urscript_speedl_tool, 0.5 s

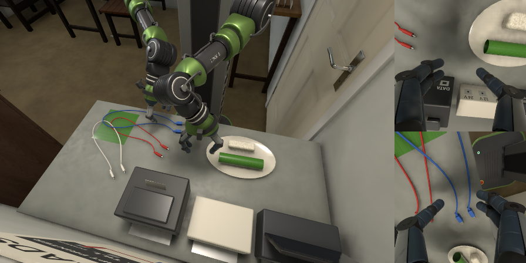R -145 573 466, 0 100 1, 48 -1 88, 58, tips 0 -38 145, 12 37 146, -12 37 146. L 10 525 284, -2 100 -9, 98 0 -17, 57, tips 0 38 145, 12 -37 147, -12 -37 147. Base. Camera 635, 0 83 55, 100 0 0

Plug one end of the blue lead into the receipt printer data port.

speedl(in_tool([0.001, 0.001, 0.000, 0.00, 0.00, 0.00]), a=5) # right
rq_move(138) # right
set_thumb([0.000, 0.000, 0.000]) # right
set_index([0.000, 0.000, 0.000]) # right
set_middle([0.000, 0.000, 0.000]) # right
speedl(in_tool([0.001, -0.001, -0.001, 0.00, 0.00, 0.00]), a=5) # left
rq_move(138) # left
set_thumb([0.000, 0.000, 0.000]) # left
set_index([0.000, 0.000, 0.000]) # left
set_middle([0.000, 0.000, 0.000]) # left
set_base([0.036, 0.070, -0.058])
